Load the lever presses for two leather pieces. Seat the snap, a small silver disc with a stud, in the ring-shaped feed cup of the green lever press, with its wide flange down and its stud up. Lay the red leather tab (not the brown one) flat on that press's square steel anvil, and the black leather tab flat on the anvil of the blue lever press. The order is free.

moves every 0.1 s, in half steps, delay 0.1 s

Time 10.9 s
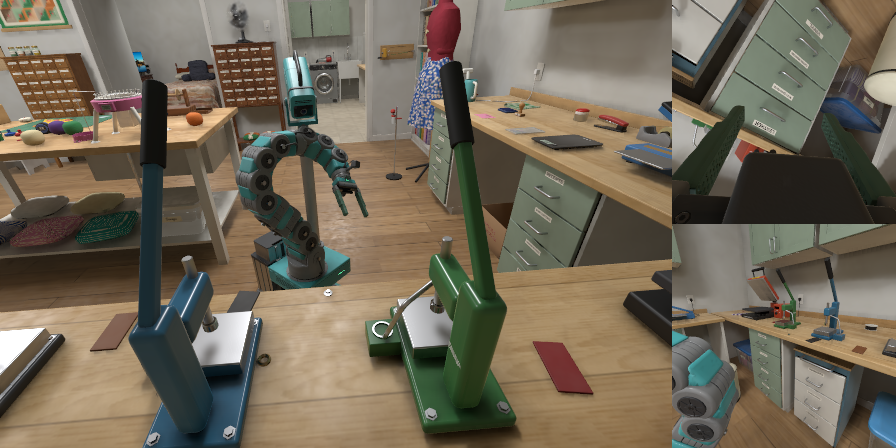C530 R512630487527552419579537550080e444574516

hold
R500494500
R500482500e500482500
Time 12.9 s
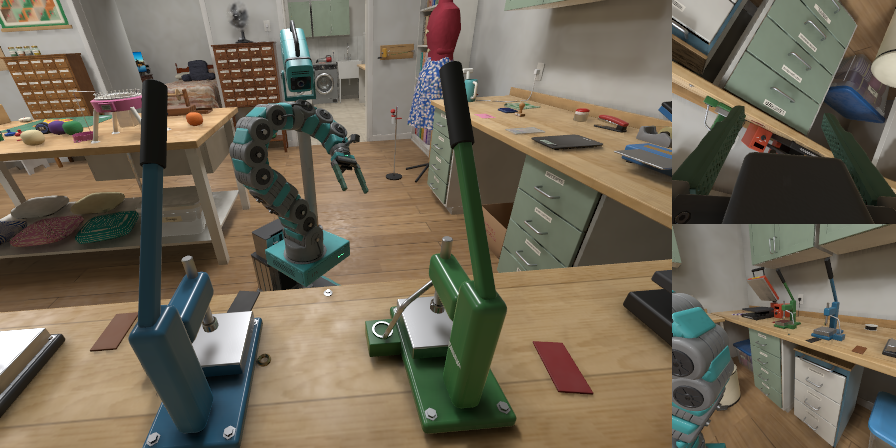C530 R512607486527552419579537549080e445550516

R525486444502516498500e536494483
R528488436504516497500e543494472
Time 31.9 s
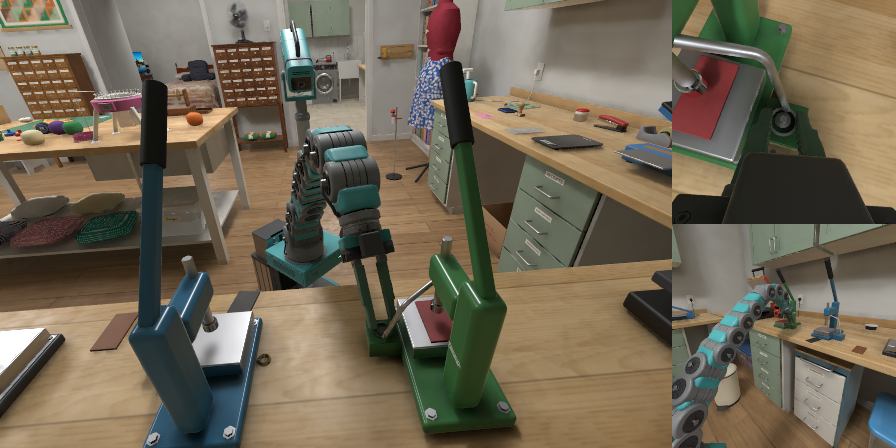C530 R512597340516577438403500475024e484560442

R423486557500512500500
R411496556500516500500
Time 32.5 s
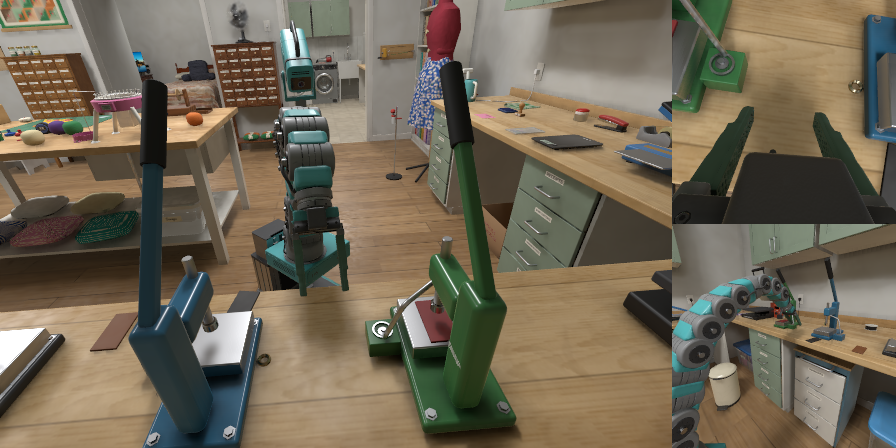C530 R488596355507576435401500489061e470549460

R447504525502510502500
R436504535500512502500
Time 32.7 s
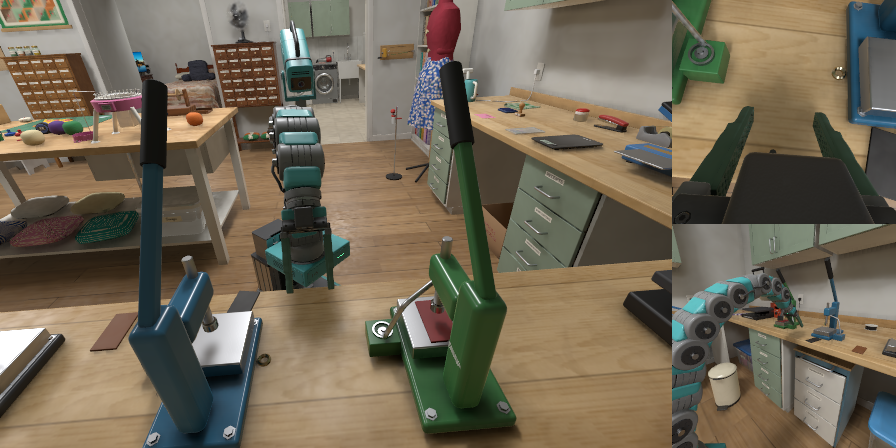C530 R483597358505576435400500493061e467548463

R421508543502514500500
R409510546502518500500
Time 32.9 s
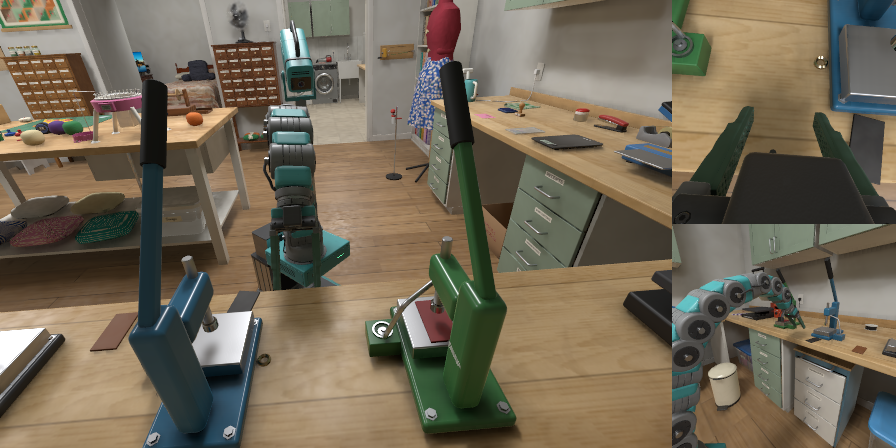C530 R474598362501576435400500498061e462546469

R407512543500518500500
R414520538502516500500
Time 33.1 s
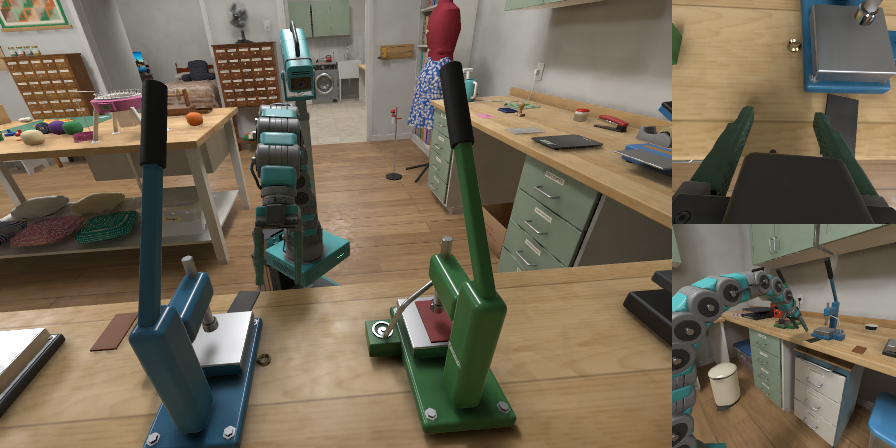C530 R466598366498576435400500504061e459545472

R430520521502512500500
R454522506502508502500
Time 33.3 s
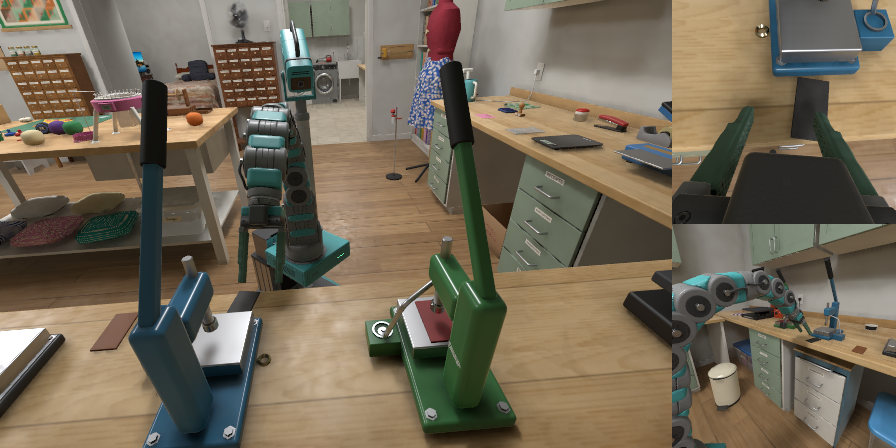C530 R456601370494576435400501510061e455545476

R478516499502506502500
R494504499
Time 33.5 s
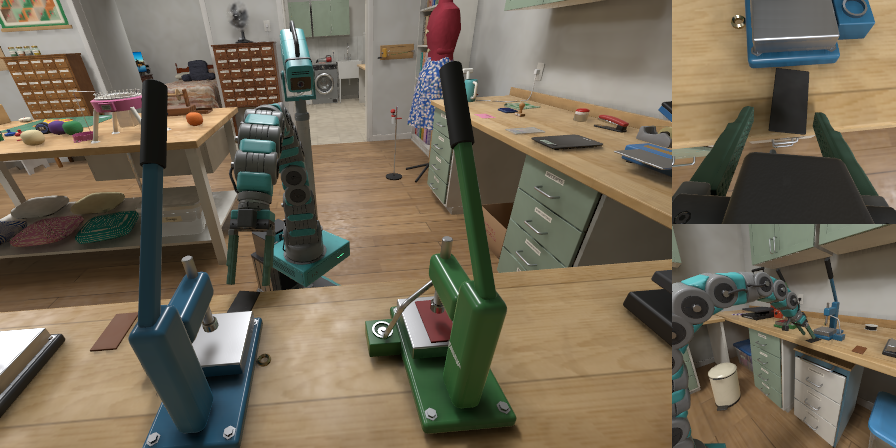C530 R450604371492577436401500513061e453546476

hold
hold
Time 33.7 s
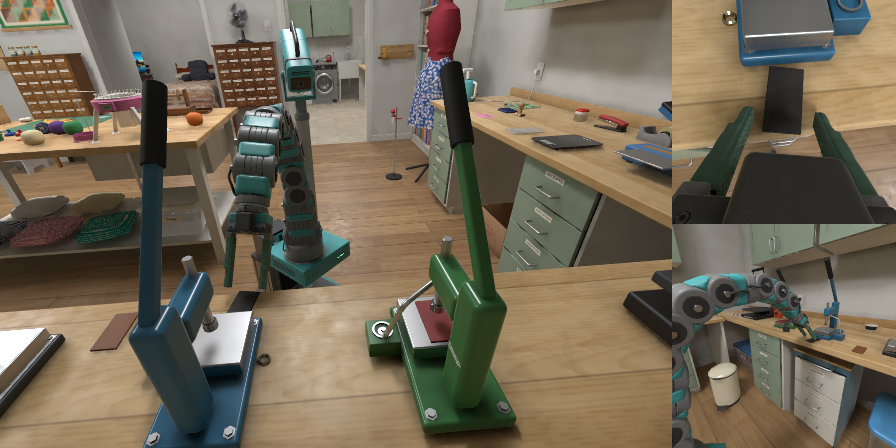C530 R450604370491577437401500514061e453546476

R501506494
R500516488
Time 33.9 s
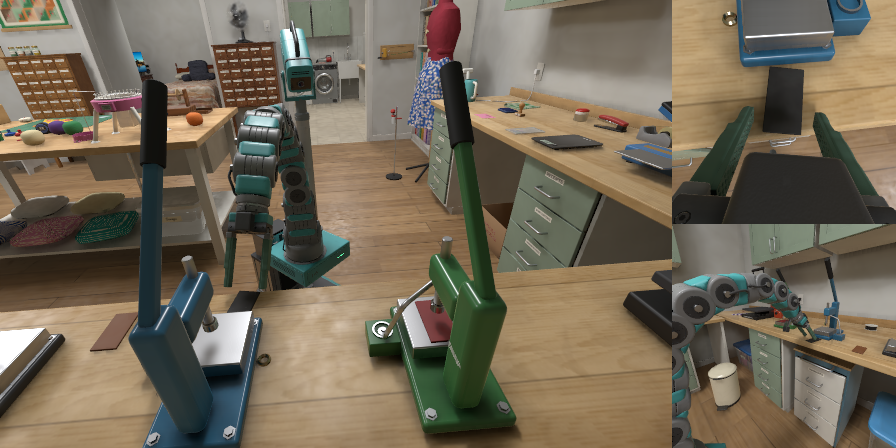C530 R450604370491577437401500514061e453546476

R501518490
R500514498
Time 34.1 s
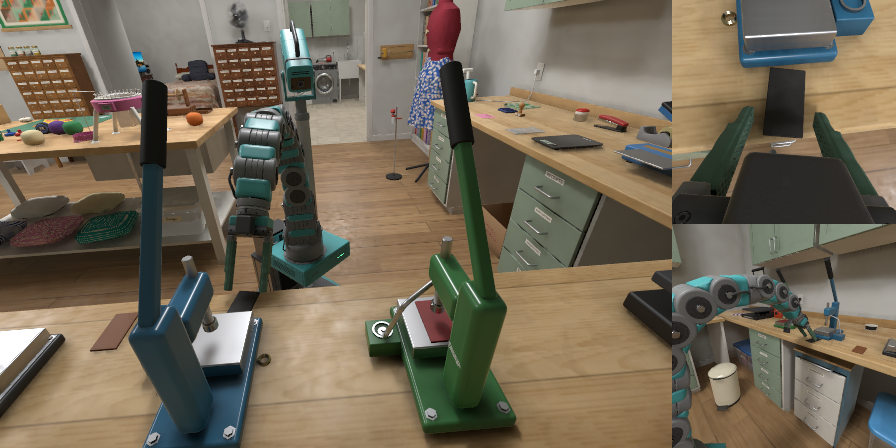C530 R450606369491577437401500514061e453547474

R500512502
R500510502
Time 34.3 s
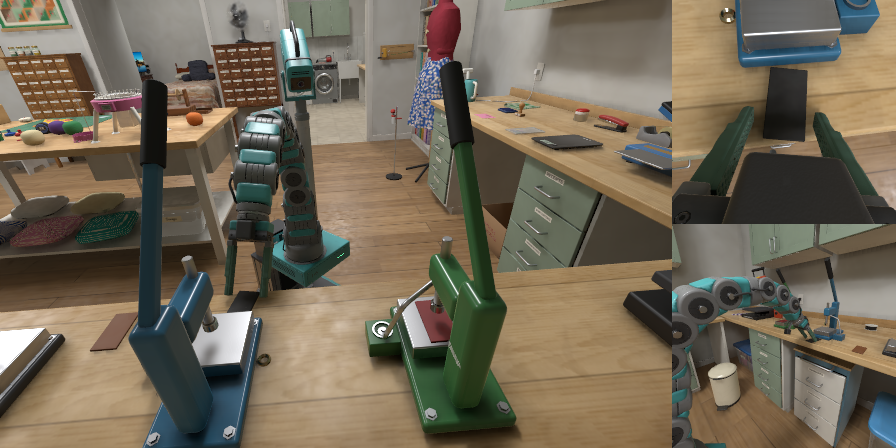C530 R450608368491577437401500514061e453547473

hold
hold
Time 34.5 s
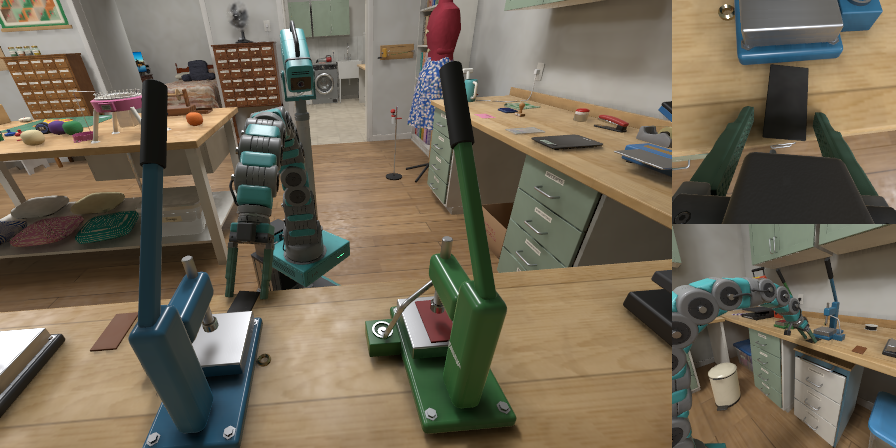C530 R450609368491577436401500514061e453547473

R500502502500500500460
R500502502500500500460
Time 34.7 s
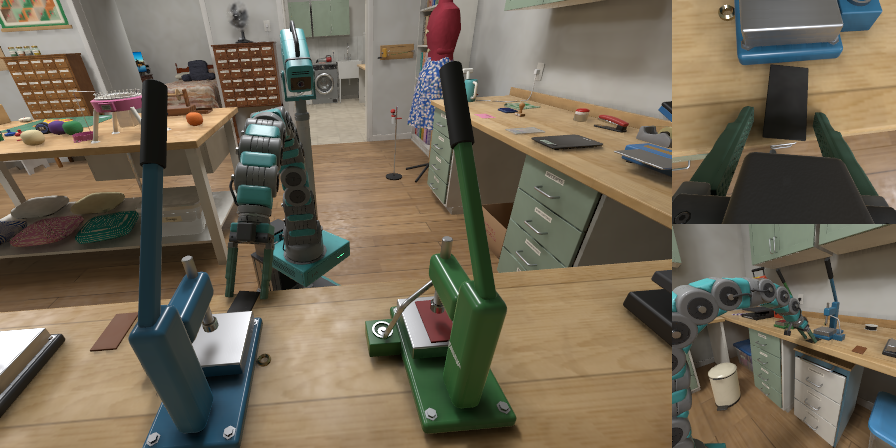C530 R450609368491576436401500514061e453547474

R498502502500500500460
hold
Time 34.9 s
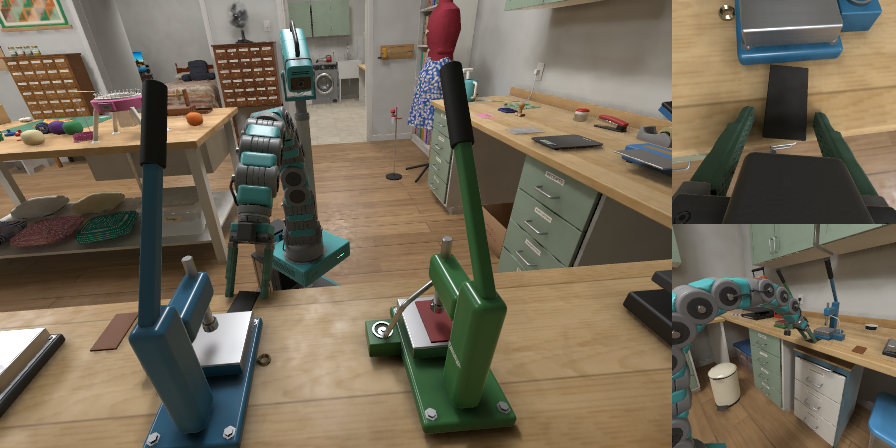C530 R450609368491576436401500514061e453547474

hold
R500502500502500500460
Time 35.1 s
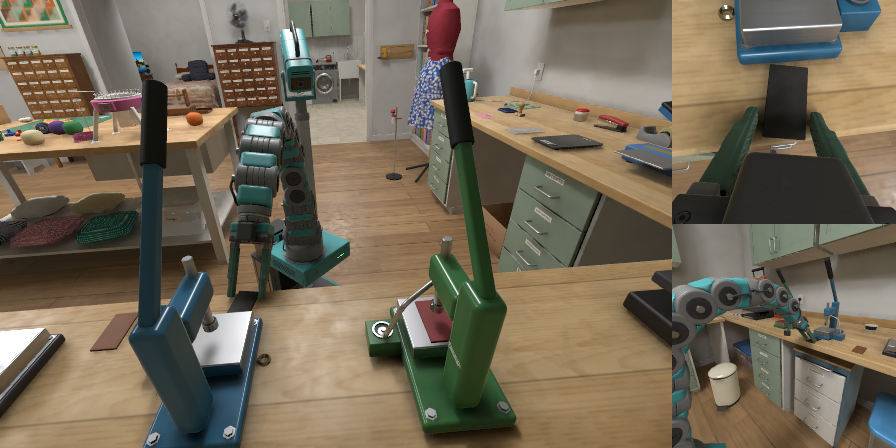C530 R450609369491576436401500514048e453547474

R500502500502500500460
R502502500500500500490
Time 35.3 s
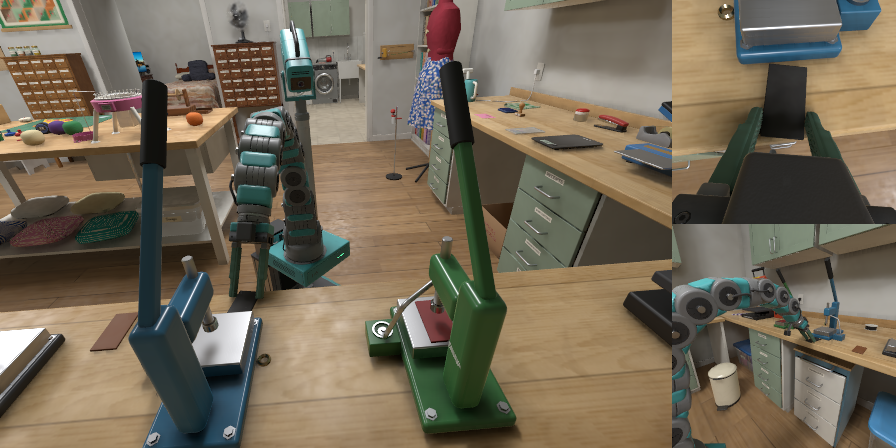C530 R450609369491576436401500514044e453547474

R500500500500500500490
R500490502502500500490
R501476504
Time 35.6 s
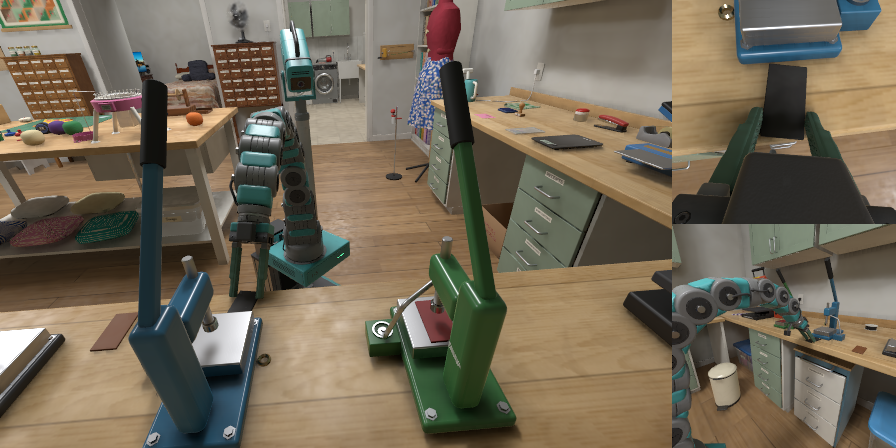C530 R450609369491576436401500514044e453547474

R501466508
R502464512
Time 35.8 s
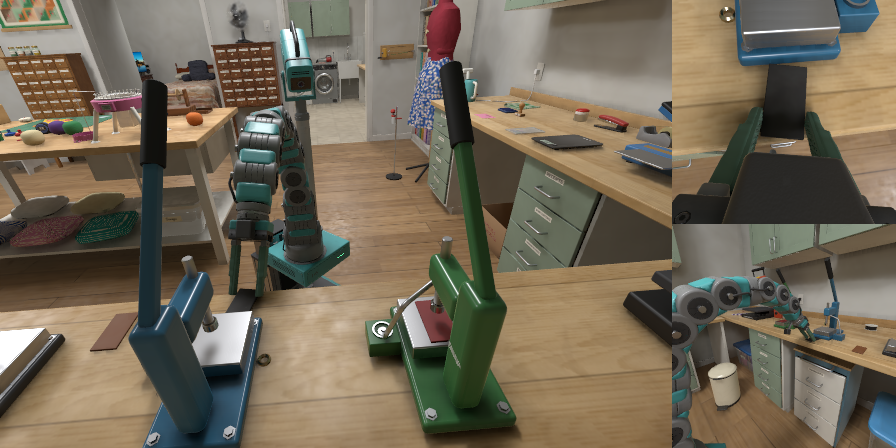C530 R450607369491577437401500514044e453547474

R503476508
R503492504
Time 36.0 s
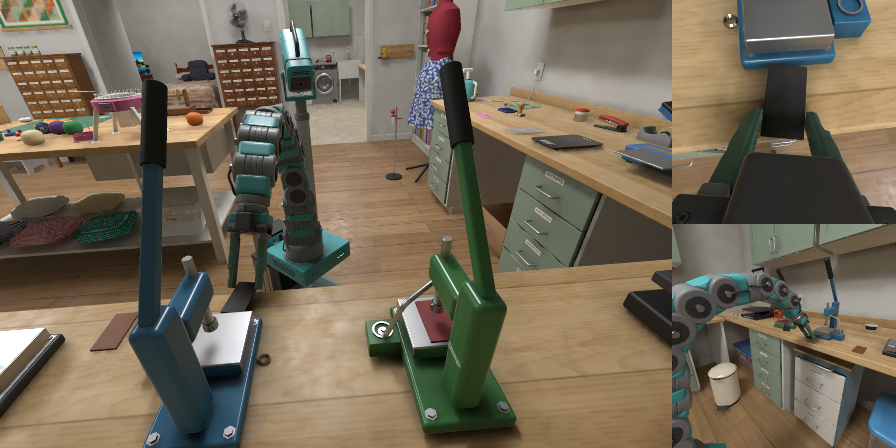C530 R450603370491577437401500514044e453545475

R500500502
hold
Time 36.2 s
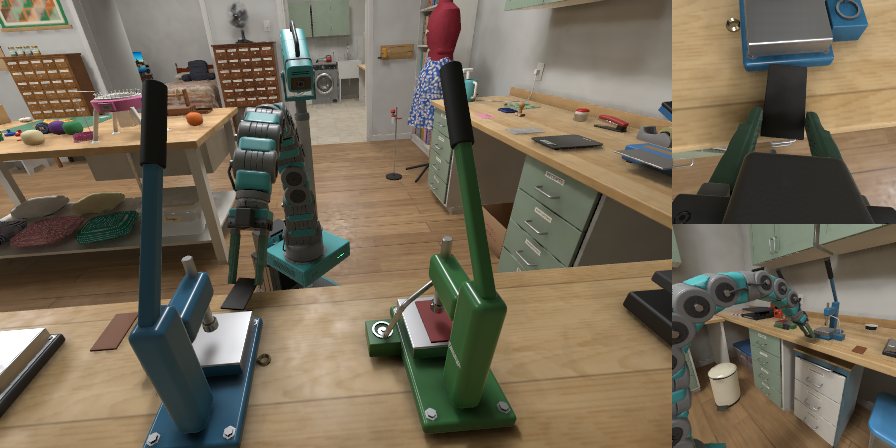C530 R450602370491577437401500514044e454545476

hold
hold
R498490500498498500500
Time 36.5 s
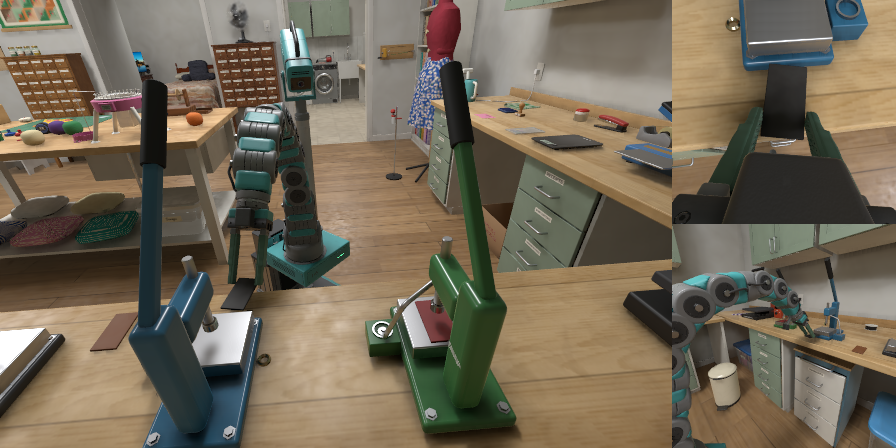C530 R450602370491577437401500514044e453545476

R494478499498496500500
R489466495500488500500
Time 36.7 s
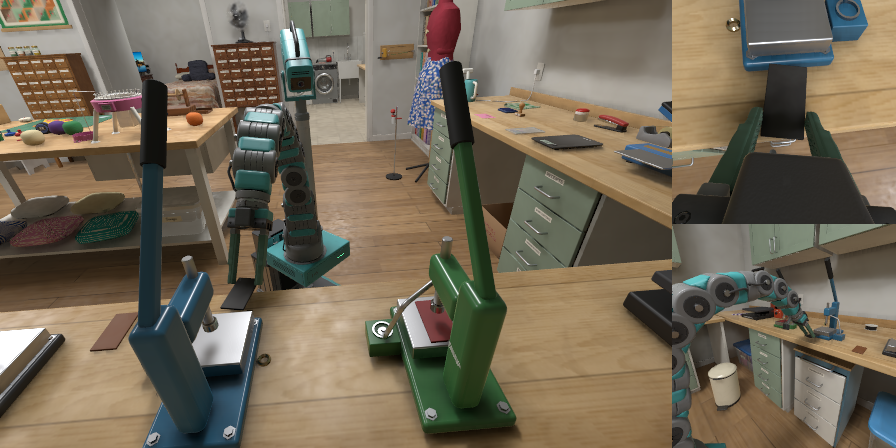C530 R450601370492576436401500513044e452545476

R487462490500478500500
R484466474498478500500
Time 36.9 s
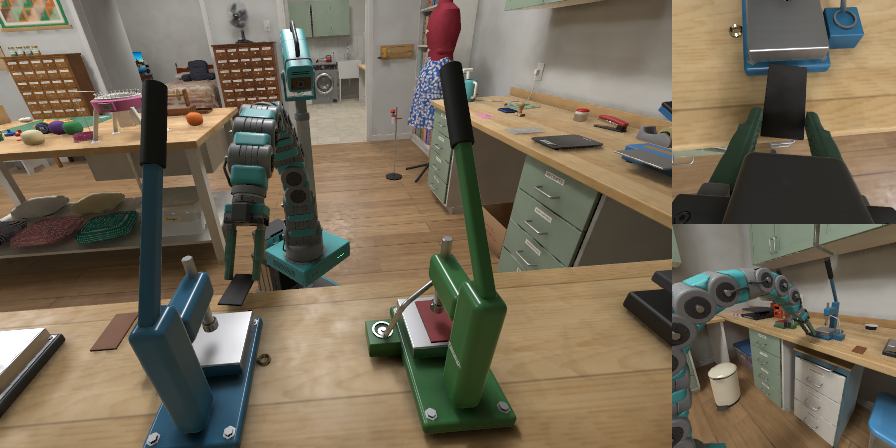C530 R449598370494577436400500509044e450545476

R486482457500482500500
R494498438498488500500
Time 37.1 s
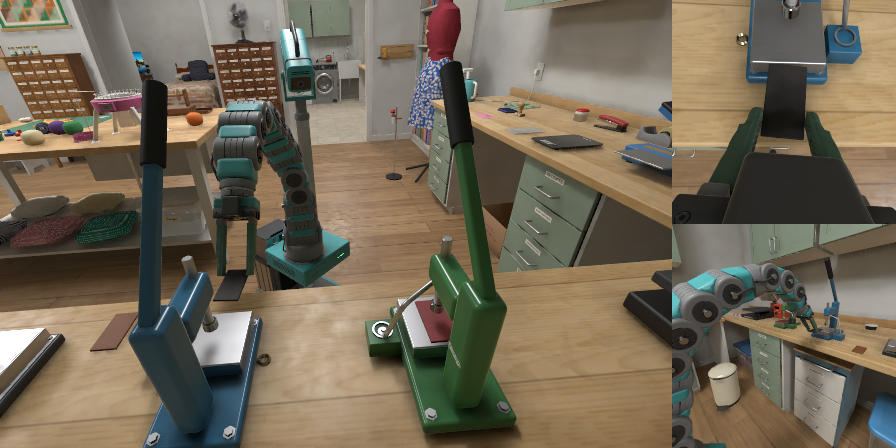C530 R447594367500577436400500500044e446545473

R500512425
R505512429
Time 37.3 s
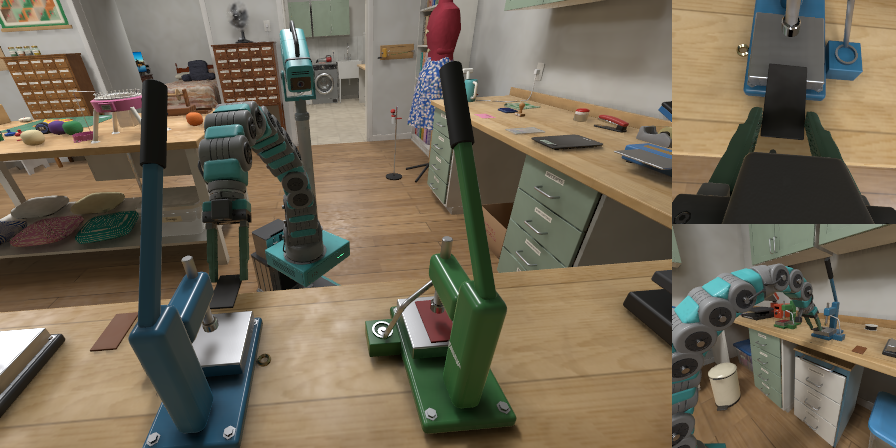C530 R446594359504577436400501495044e445550462

R506508437
R503504449
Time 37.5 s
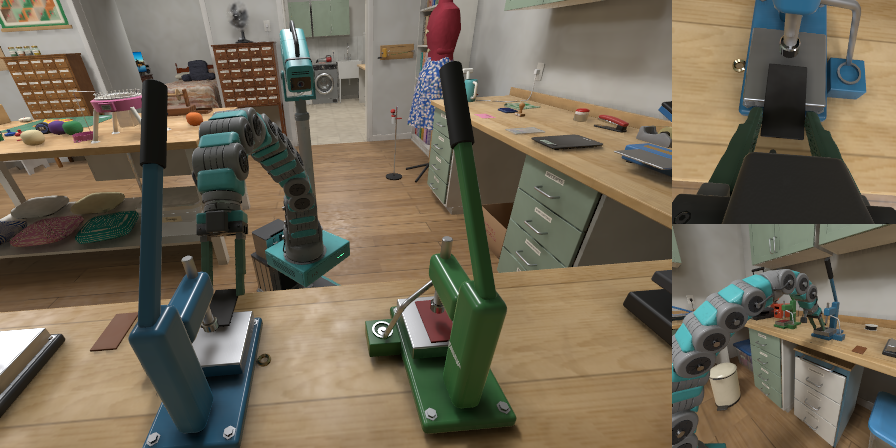C530 R447596351504577436400500495044e447553454

R501504460
R502502471498500500500
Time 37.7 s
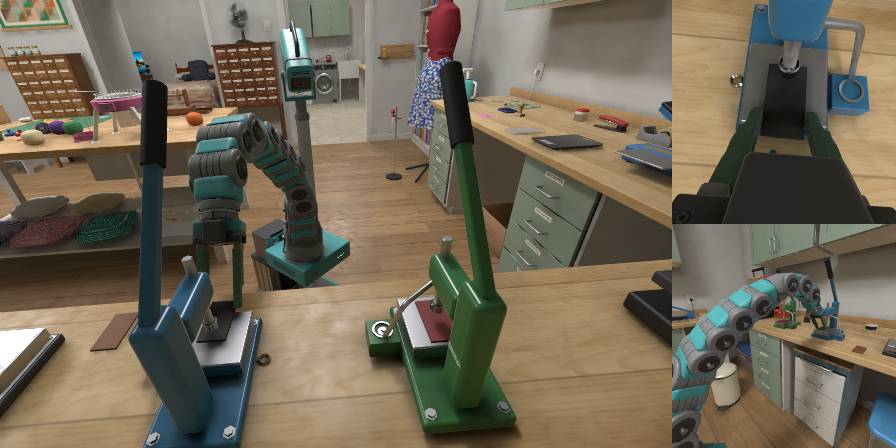C530 R447596346504577436400500495044e448554451

R503506479
R500506488
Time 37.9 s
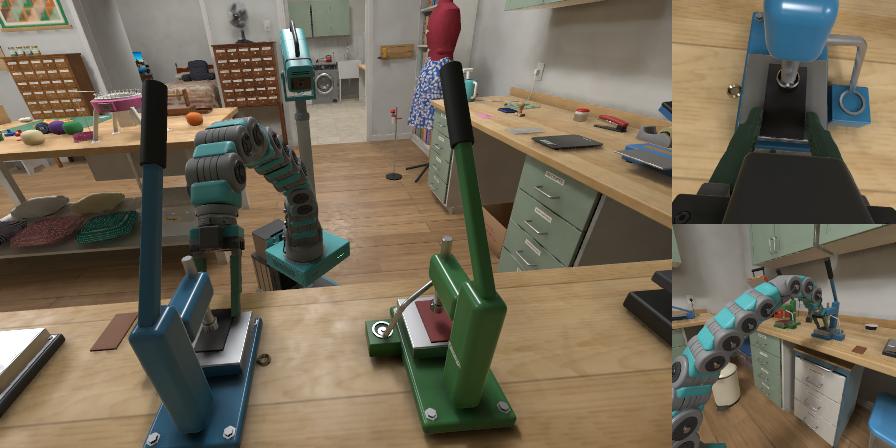C530 R447597342504577436400500495044e450557446

R499504494
R500500498
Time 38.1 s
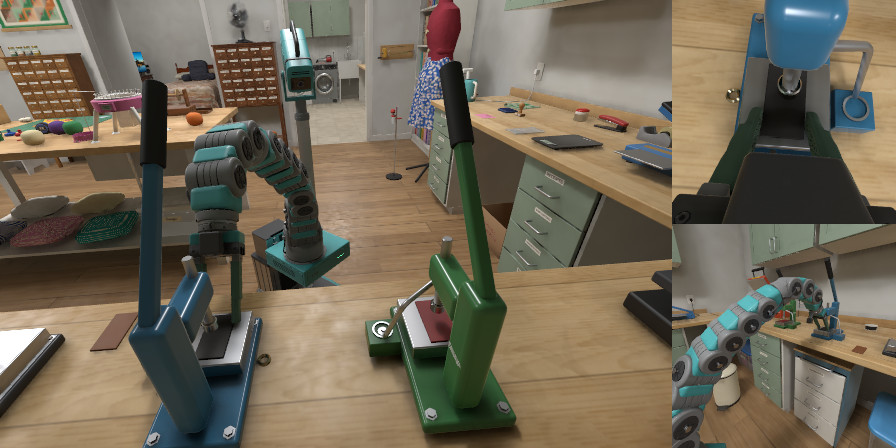C530 R447598341504577436400500495044e450558445

hold
hold
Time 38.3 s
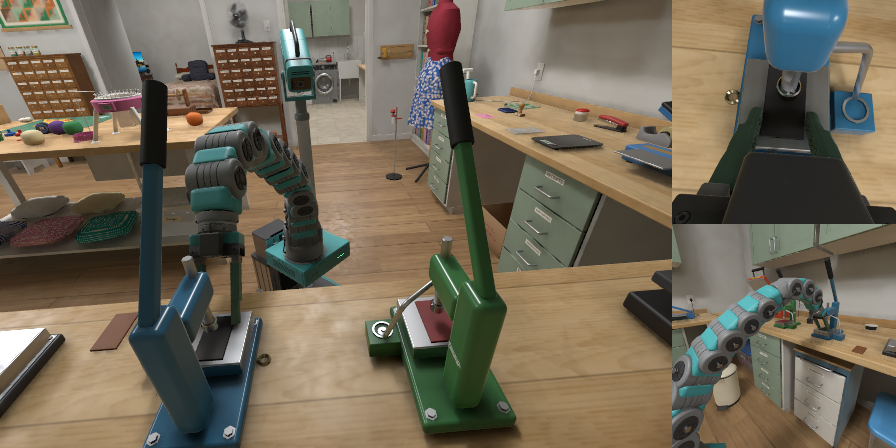C530 R447598341503576436400500495044e450558445

hold
R498500502500500500512
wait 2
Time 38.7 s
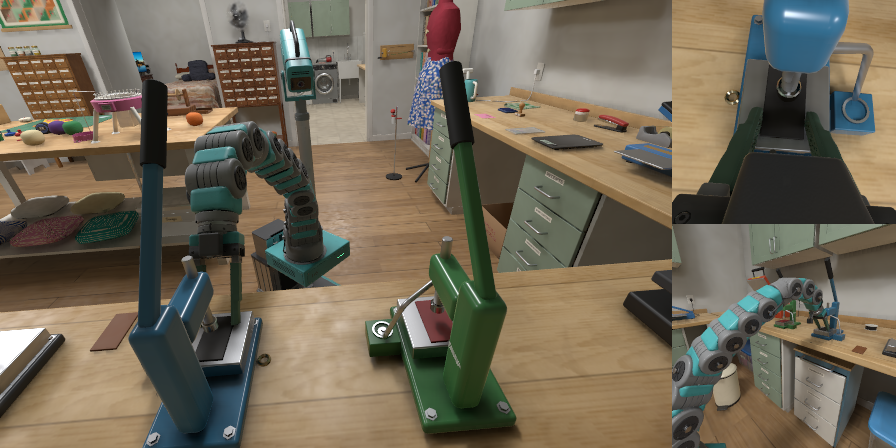C530 R447598341503576435400500495044e450558445

hold
R498500500
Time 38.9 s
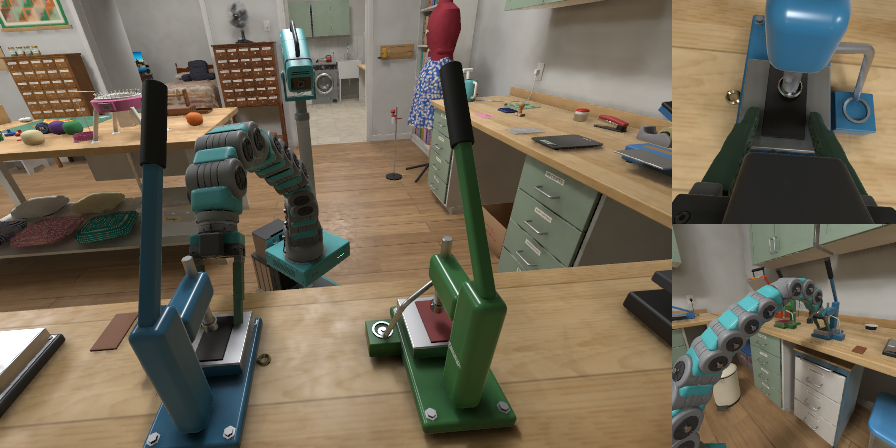C530 R448598341503576436400500495055e450558445

hold
R497492510
R497476527
